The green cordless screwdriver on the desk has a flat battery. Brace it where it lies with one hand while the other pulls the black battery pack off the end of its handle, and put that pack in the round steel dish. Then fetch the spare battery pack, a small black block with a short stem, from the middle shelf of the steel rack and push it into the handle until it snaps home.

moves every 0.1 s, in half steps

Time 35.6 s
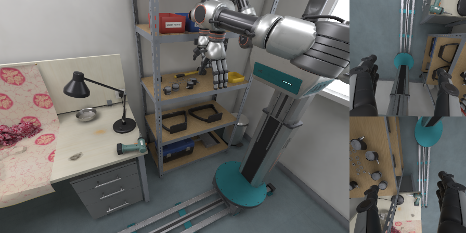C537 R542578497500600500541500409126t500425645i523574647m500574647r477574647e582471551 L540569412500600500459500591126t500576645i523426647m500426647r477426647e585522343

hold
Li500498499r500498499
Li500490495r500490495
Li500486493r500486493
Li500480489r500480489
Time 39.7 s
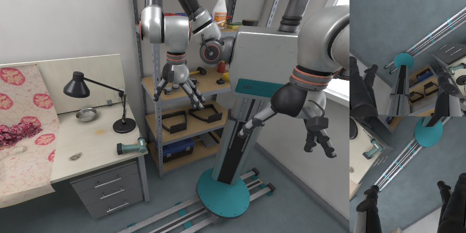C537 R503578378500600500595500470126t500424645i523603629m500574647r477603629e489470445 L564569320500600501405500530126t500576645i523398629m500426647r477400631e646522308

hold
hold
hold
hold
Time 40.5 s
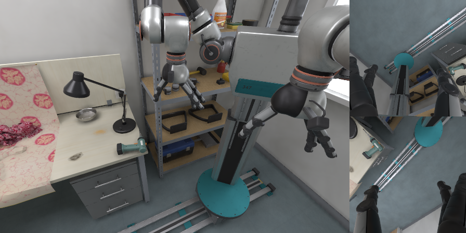C537 R502578379500600500595500470126t500424645i523603629m500574647r477603629e489471445 L564569320500600500405500530126t500576645i523398629m500426647r477400631e646522308

R499504498497500495500t500501500m500499500e479516507 L501500502t500499500m500501500r500498498
R501508493495502487500t500507500m500494500e457536517 L502502504501502502500t500495500m500505500
R498516488493502479500t500512500m500488500e436560524 L500504504
R496522484492502473500t500511500m500489500e429574528 L498504505502504504500r500497497
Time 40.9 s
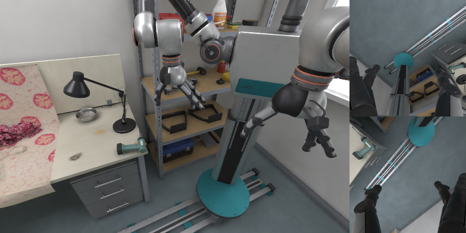C537 R503581377512599495594487469114t500433646i523603629m500565647r477603629e480478448 L565569321499600501405498531122t500571645i523398629m500431647r477401632e646522308

R498526483492504468500t500509499m500490499 L499506507502504504500t500492502i500502502m500512503r500498498
R501526481491504466500t500507499m500496499 L502506508502504504500t500499500i500499500m500501500r500497497
R506528481488504466500t500505500m500496500 L504506507504506503500t500494502i500501501m500510502r500497497
R507532480488504466500t500499501i500499501m500493501r500499501 L507506508505506504500t500502499i500500499m500496498r500497498
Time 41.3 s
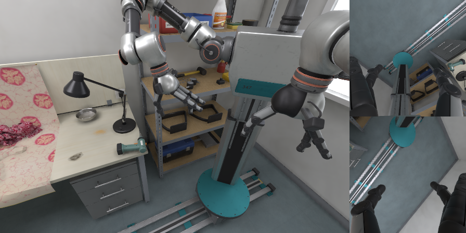C537 R504587372537592487587461469100t500440645i523603629m500557647r477603629e466496454 L565571323496600503406495535111t500567646i523398630m500438648r477402633e648524307

R507536480491504466500t500510502i500497503m500475500r500497503 L505506509503506505500
R510538481492504465500t500501500i500499500m500499500r500499500 L503508510503506505500i500497497r500496496
R512540480492506465500t500507500i500499500m500495500r500499500 L503508510503506505500i500498498m500497499
R516544480491506466500t500499498i500502498m500512499r500502498 L504508511503506505500
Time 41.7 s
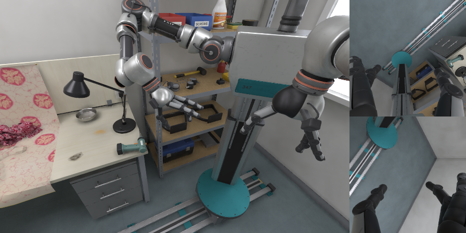C537 R506595368559578480572437469086t500444646i523601630m500548647r477601630e457518456 L566572325492600505408491539119t500569645i523401632m500433646r477398630e651526306

R523548480491506466500t500499499m500508499 L504510511505506504500m500499500
R530554479492506465500 L507512512506508506500
R538564477495506466500 L508514514504510507500i500497498
R547574477496508468500 L507516517505510509500
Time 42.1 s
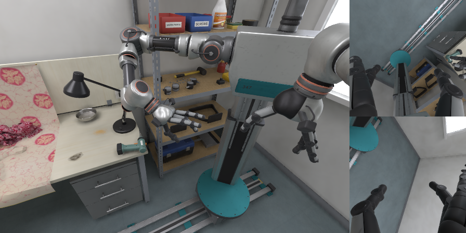C537 R514608363576559473551420470095t500443645i523603629m500555646r477603629e453545456 L567575329488599509412485544120t500570645i523401633m500432646r477398629e654530305

R556580481498508471500 L508516519505510509500i500496496
R564582483501508477500 L509516520505510509500i500497497
R571578484504508482500 L509516520505510509500
R573574483506508485500 L510516518505508509500
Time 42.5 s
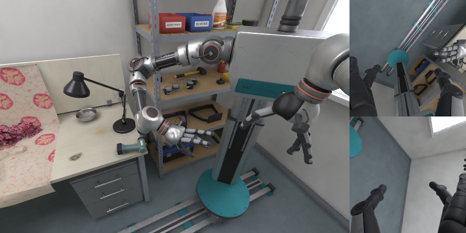C537 R529625359584545469534412467095t500443645i523603629m500556646r477603629e458576455 L569578333482597513417477550120t500570645i523398629m500432646r477397629e658535304

R574572478505506488500 L509516513505508509500
R577568474505506488500 L508518514504508507500
R578564468505506488500 L508516514504508507500
R579560466505506488500 L507516517504508507500
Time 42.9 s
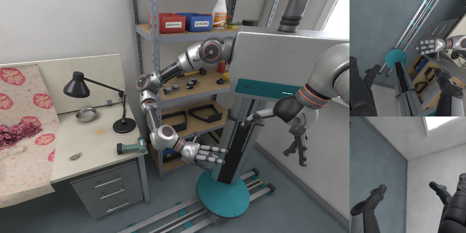C537 R546640352587537467524411462095t500443645i523603629m500556646r477603629e467597449 L570582336477596517421471554120t500570645i523398629m500432646r477397629e662540303

R580558463506504490500 L506514515504506507500
R581554460506504490500 L508514514504506507500
R581550456506504490500 L508514511504506507500
R582548455506504490500 L507514512503506505500
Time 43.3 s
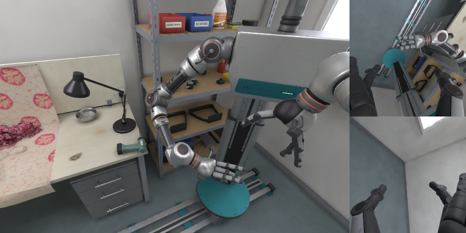C537 R564652342589531467515411458095t500443645i523603629m500556646r477603629e480614438 L572585339473594521425466557120t500570645i523398629m500432646r477397629e665544303

R583546452506504490500 L507514512501506506500
R582544450506504490500 L507512512501506506500
R581542449504504491500 L507512512503506505500
R581542449504502491500 L507514512503504505500
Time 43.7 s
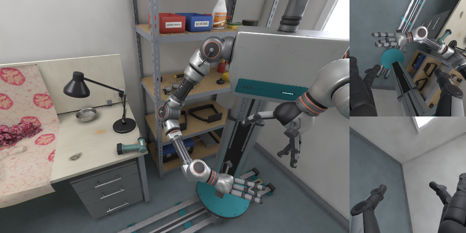C537 R582661331591524466506411454095t500443645i523603629m500556646r477603629e496626427 L573588342470592524430462560120t500570645i523398629m500432646r477397629e668548302

R578538451505502493500 L505512509503504505500
R573532453505502493500 L505510509502504504500
R553524464503502494500 L504508507502504504500
R535516476503502496500 L503506505
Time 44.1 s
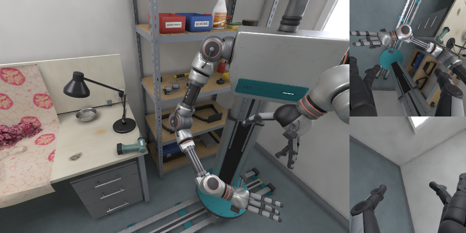C537 R596668322592519466500413451095t500443645i523603629m500556646r477603629e511631416 L574590344468591526432459561120t500570645i523398629m500432646r477397629e670551303

R517506489
R505502497
hold
hold
hold
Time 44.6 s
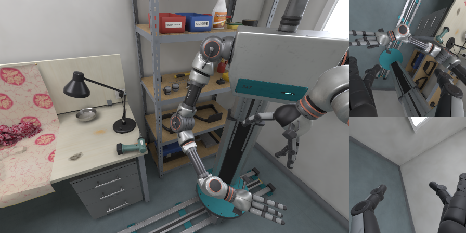C537 R598668321592519466500413451095t500443645i523603629m500556646r477603629e514632414 L574590344468591526432459561120t500570645i523398629m500432646r477397629e670551303

B501499496
B504496490
B507493483
B509490476
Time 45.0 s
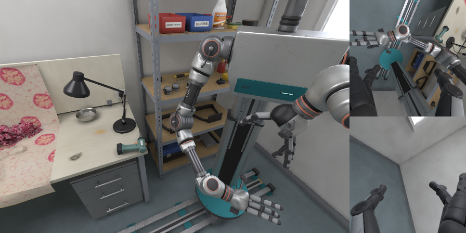C537 R593668320591520463499413451095t500443645i523603629m500556646r477603629e511632416 L570590344468591527434459563120t500570645i523398629m500432646r477397629e665551300

B512487469
B515484463
B519481457
B523480450
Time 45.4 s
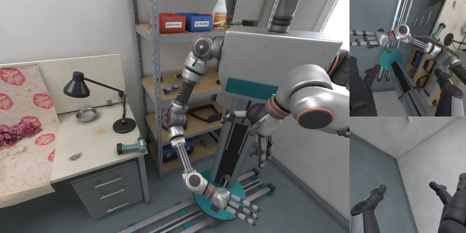C537 R572668319586520453494413452095t500443645i523603629m500556646r477603629e501632423 L552590346472591530442459570120t500570645i523398629m500432646r477397629e641551291

B526478445
B530476440
B535475435
B539475431
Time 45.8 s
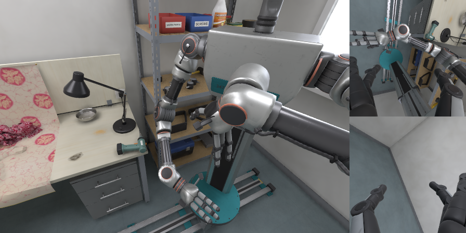C537 R537668319576520438485413453095t500443645i523603629m500556646r477603629e487632434 L522590349478591535456459580120t500570645i523398629m500432646r477397629e600551279

B544475428
B548476424
B551477422
B554480420
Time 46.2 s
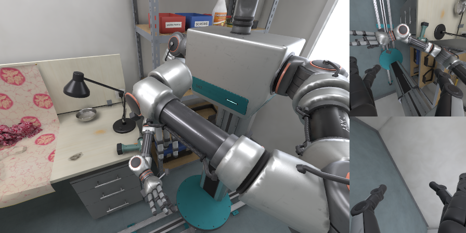C537 R493668323560520423475413458095t500443645i523603629m500556646r477603629e471632447 L486590355487591539475459588120t500570645i523398629m500432646r477397629e546551270

B557484418
B559487417
B560490418
B559494418
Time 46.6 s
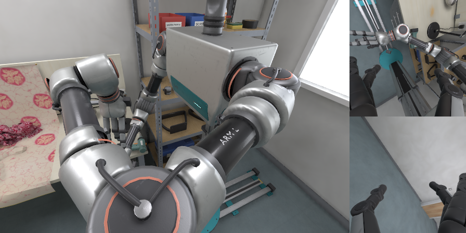C537 R449668333539520410465413466095t500443645i523603629m500556646r477603629e459632458 L450590366497591541498459591120t500570645i523398629m500432646r477397629e486551268

B558498419
B557501420
R503498501 B554505423
B550508426
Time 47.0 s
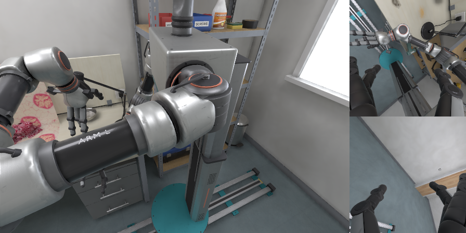C537 R412668347515519403457413476095t500443645i523603629m500556646r477603629e453632466 L421590379507591540520459589120t500570645i523398629m500432646r477397629e433551275

B547510429
B543512433
B538513437
B533513442
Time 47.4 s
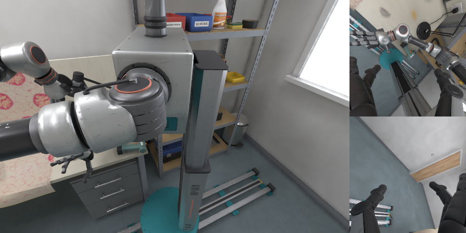C537 R388668361495520402453413485095t500443645i523603629m500556646r477603629e452632469 L403591390515591538538459583120t500570645i523398629m500432646r477397629e392551286

B529513447
B525513453
B521511459
B517510466
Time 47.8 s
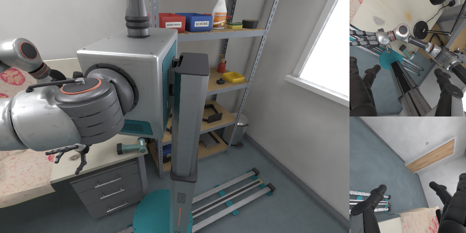C537 R374668373480520404452413492095t500443645i523603629m500556646r477603629e454632470 L394590399521591536550459576120t500570645i523398629m500432646r477397629e368551298

B513509473
B509506479
B506504486
B503502493
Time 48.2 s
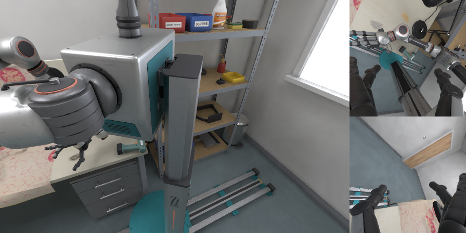C537 R370668378474519405451413495095t500443645i523603629m500556646r477603629e455632470 L391590403523591534555459573120t500570645i523398629m500432646r477397629e358551304

B502501496
B503503493
B507506486
B511508478
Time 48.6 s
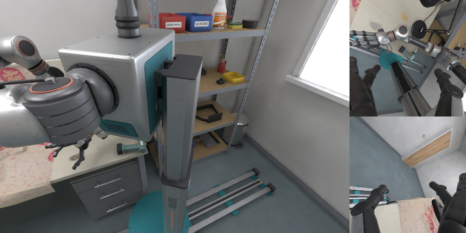C537 R368668380472519406451413497095t500443645i523603629m500556646r477603629e456632469 L390590405524591534557459571120t500570645i523398629m500432646r477397629e354551306

B514511470
B517514464
B521517457
B523521451
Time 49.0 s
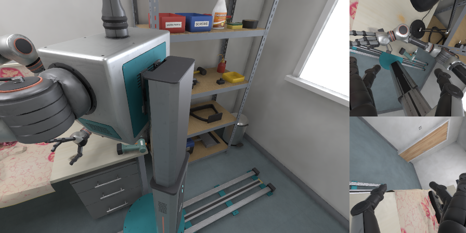C537 R361668388462519410451413502095t500443645i523603629m500556646r477603629e458632468 L385590411527591531564459565120t500570645i523398629m500432646r477397629e339551316

B525526446
B528529441
B530533435
B530538431
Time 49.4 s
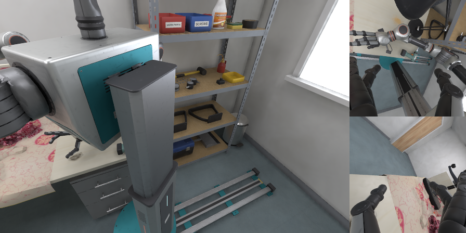C537 R350668401446520418452413511095t500443645i523603629m500556646r477603629e460632461 L378590418532591525575459552120t500570645i523398629m500432646r477397629e316551334

B530543427
B529547424
B528551422
B526554420
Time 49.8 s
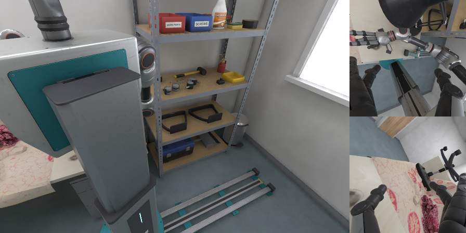C537 R339668414429520433456413521095t500443645i523603629m500556646r477603629e460632448 L371590424537591517585459533120t500570645i523398629m500432646r477397629e291551357

B523557418
B520559417
B516560418
B511560418
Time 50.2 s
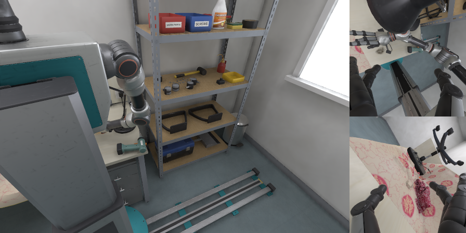C537 R333668425414520453463413532095t500443645i523603629m500556646r477603629e458632427 L365590427541591507591459511120t500570645i523398629m500432646r477397629e271551382

B507559419
B504557421
B501554424
B497551428
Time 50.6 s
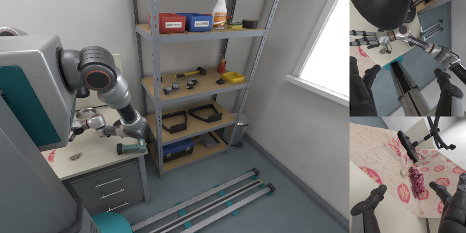C537 R332668430405520475472413540095t500443645i523603629m500556646r477603629e454632401 L364590424541591497590459488120t500570645i523398629m500432646r477397629e262551403

B494547431
B493543435
B491539440
B490534446
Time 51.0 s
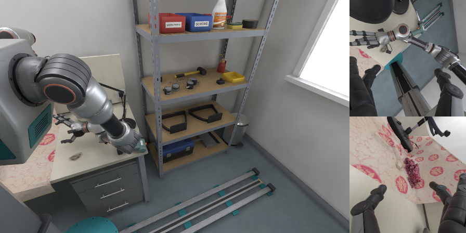C537 R335668430402520495480413545095t500443645i523603629m500556646r477603629e449632378 L365590418540591489586459470120t500570645i523398629m500432646r477397629e261551418

B491529451
B491524457
B491519464
B493515471
